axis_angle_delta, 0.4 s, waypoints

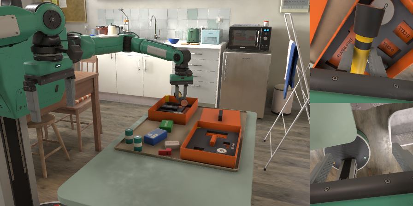R 432 -254 291, 0 0 -100, 0 -100 0, 110. L 513 537 103, 1 -1 -100, -87 -49 0, 28. Base. Camera 895 -741 510, -36 88 -31, 93 38 0

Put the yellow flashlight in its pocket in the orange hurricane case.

right position: 0.0 0.0 0.0
left position: 1.5 4.3 -1.5; rotation: 0.01 0.00 -1.00 24.8; gripper: 2.5
base: 0.0 0.0 0.0
